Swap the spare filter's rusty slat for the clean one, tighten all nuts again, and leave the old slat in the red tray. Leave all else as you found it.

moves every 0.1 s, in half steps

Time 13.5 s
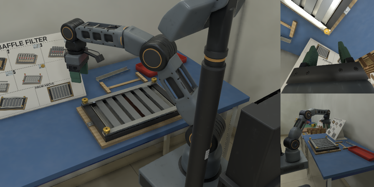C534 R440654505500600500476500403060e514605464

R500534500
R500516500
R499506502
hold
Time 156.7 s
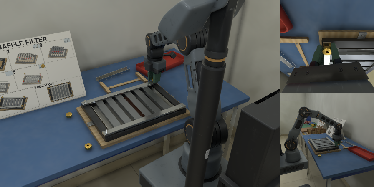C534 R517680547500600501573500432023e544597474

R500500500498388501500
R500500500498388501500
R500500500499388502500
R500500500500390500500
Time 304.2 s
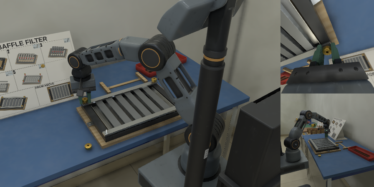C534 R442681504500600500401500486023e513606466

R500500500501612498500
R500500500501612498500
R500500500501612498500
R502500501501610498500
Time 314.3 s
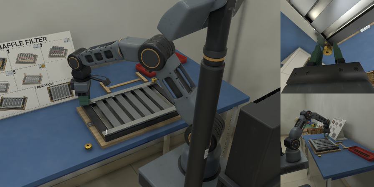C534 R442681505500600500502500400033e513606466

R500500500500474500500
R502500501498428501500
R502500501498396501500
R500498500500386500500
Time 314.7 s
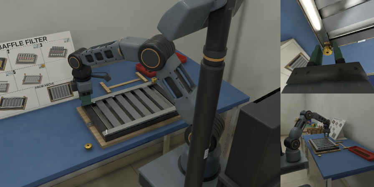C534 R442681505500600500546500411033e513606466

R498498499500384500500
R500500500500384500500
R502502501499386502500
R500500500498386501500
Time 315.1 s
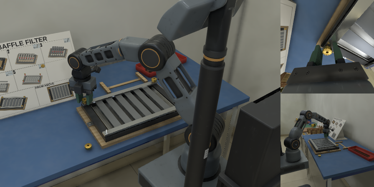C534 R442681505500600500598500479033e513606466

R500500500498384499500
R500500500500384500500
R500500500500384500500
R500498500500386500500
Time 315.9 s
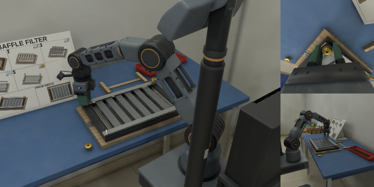C534 R442681505500600500504500600033e513606466

R500500500499386502500
R500500500499384502500
R502500501500410500467
R500500500500458500500
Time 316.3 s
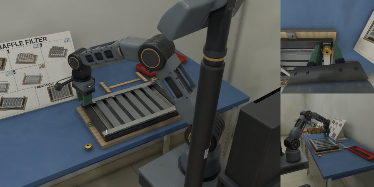C534 R442681505500600500435500576033e513606466

R500500500500490500500
hold
hold
hold
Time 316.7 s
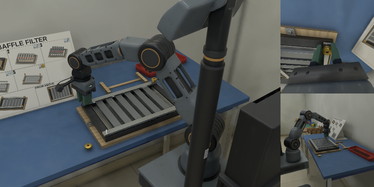C534 R442681505500600500428500569023e513606466

R500500500500526500500
R500500500500574500500
R500500500500606500500
R500500500501616498500
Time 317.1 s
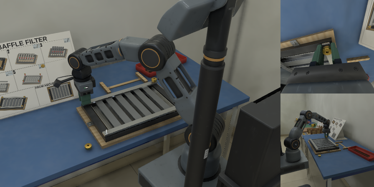C534 R442681505500600500467500594023e513606466

R500500500501616498500
R500500500501616498500
R500500500501616498500
R500500500501616498500
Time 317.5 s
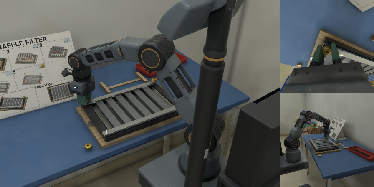C534 R442681504500600500542500591023e513606466

R500500500501618498500
R500500500501618498500
R500500500501616498500
R500500500501616498500
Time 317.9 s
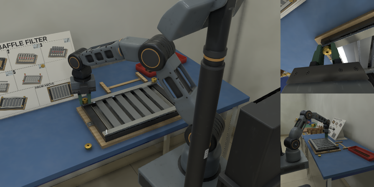C534 R442681504499600500597501524023e513606466

R500500500501616498500
R500500500501616498500
R500498500501618496500
R500500500501618496500
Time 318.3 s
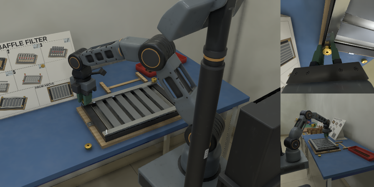C534 R442681504499600500580501441023e513606466

R500500500501602498500
R500498500500576500500
R500498500500548500500
R500498500500522500500
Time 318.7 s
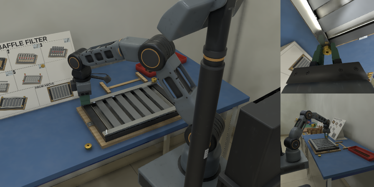C534 R442681504500600500527500404023e513606466

hold
hold
hold
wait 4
R502498501500534500500
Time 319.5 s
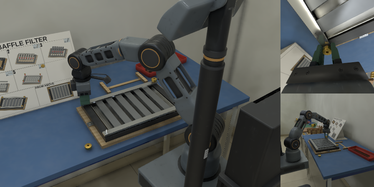C534 R442681504500600500522500402023e513606466

R502498501501560498500
R502498501501546498500
R500498500
hold
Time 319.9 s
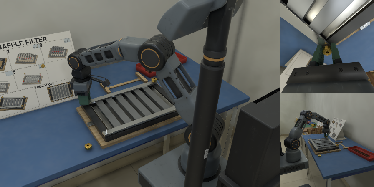C534 R442681505500600500494500400024e513606466

hold
R500498500499504502516
hold
R500498500500502500500
hold
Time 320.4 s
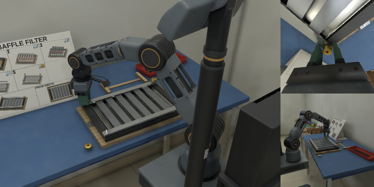C534 R442681505500600500493500400036e513606466

hold
hold
R500490500
R500474500
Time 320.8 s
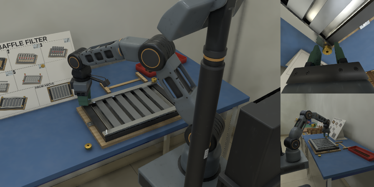C534 R442680505500600500493500400040e513606465

R502458494500490500506
R502450484500472500500
R505460468500448500500
R509482453498424499500
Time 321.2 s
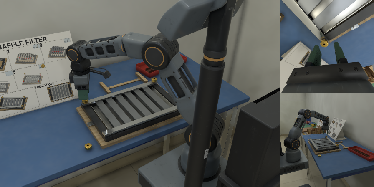C534 R443671501500600500514500401040e516603463

R510496443498408499500
R511500441500404500500
R511500439500404500500
R511500439498404499500
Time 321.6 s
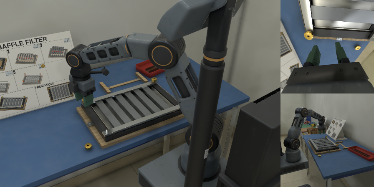C534 R445671488500600501575500434046e521599456

R511498441498404499500
R512498443498402501500
R513500441498402501500
R511500441500404500500
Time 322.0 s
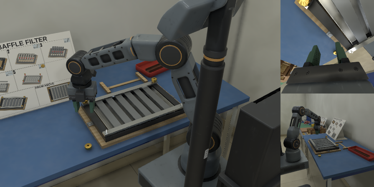C534 R447671475499600500600501503046e525596451

R511500441500404500500
R511500441498404499500
R511500441498404499500
R511498441500404500500
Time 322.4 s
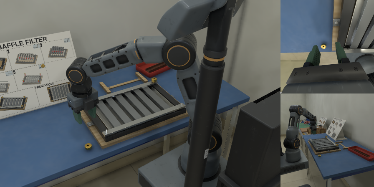C534 R449671463500600500579500562046e529594447

R510508443500406500500
R510524444498408499500
R508542457498426499500
R507560475500456500500
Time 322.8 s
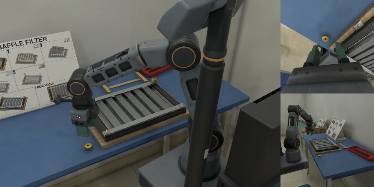C534 R452676450500600500515500599046e530593444

R503560488500482500500
R501544496
R500524500
R502508501500500500500
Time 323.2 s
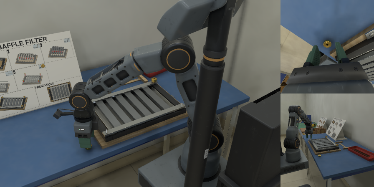C534 R452686448500600500507500600046e526595444

hold
hold
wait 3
R498502501
hold
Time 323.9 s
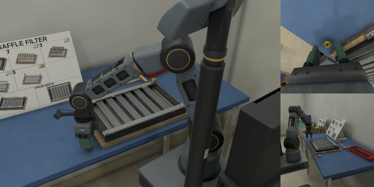C534 R452686448500600500507500600046e526595444

hold
hold
R502516501500500500490
R502532501
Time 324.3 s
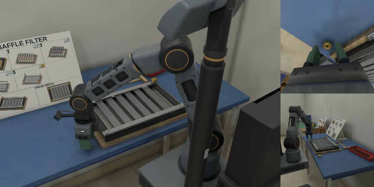C534 R452688448500600500507500600046e525595444

R500534500
R500528500
hold
R500504500
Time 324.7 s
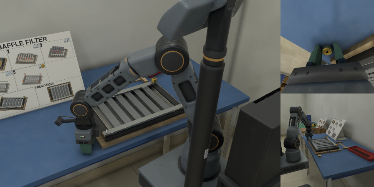C534 R452693448500600500507500600036e522596444

R500500500
R500500500500500500464
hold
hold
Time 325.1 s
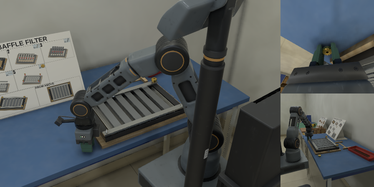C534 R452693448500600500507500600023e522596444

hold
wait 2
R500480500
R500458500
R500434500
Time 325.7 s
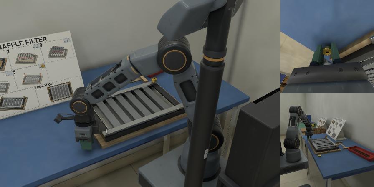C534 R452689448500600500507500600023e525595444

R502420501498492499500
R507424504498464499500
R514444508500434500500
R516472511500416500500
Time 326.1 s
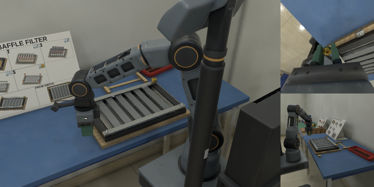C534 R454673449499600500480500598023e533592444

R518492511500408500500
R520500510500406500500
R522500510500406500500
R520500512500406500500
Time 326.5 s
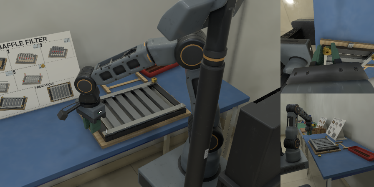C534 R458672451500600500421500562023e537591444

R520500512500406500500
R520500510500406500500
R520500510500406500500
R520498512500406500500
